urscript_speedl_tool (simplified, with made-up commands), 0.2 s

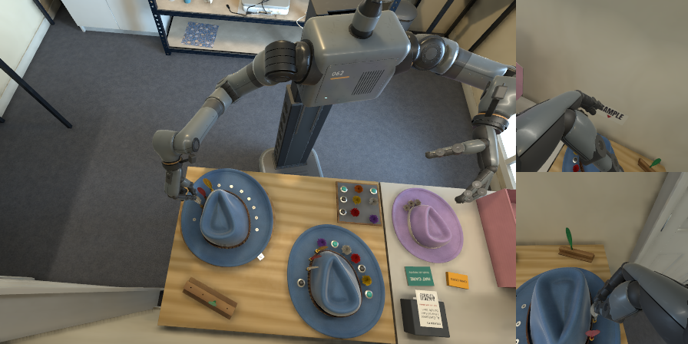R -198 926 300, 48 88 -7, -50 21 -84, 0, tips 16 39 124, 24 51 125, 6 45 65, -13 42 58. L 461 571 241, -78 52 -34, -43 -5 90, 96, tips 17 13 122, 29 -106 123, 6 -107 125, -18 -107 121. Base. Camera 1963, 3 92 39, 100 -4 0

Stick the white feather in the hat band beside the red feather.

right: speedl(in_tool([-0.022, 0.009, 0.046, 0.00, 0.00, 0.00]), a=5)
right: rq_move(255)
right: set_thumb([0.000, 0.000, 0.000])
right: set_index([0.000, 0.000, 0.000])
right: set_middle([0.000, 0.000, 0.000])
right: set_ring([0.000, 0.000, 0.000])
left: speedl(in_tool([0.000, 0.000, 0.000, 0.00, 0.00, 0.00]), a=5)
left: rq_move(0)
left: set_thumb([0.000, 0.000, 0.000])
left: set_index([0.000, 0.000, 0.000])
left: set_middle([0.000, 0.000, 0.000])
left: set_ring([0.000, 0.000, 0.000])
set_base([0.000, 0.000, 0.00])
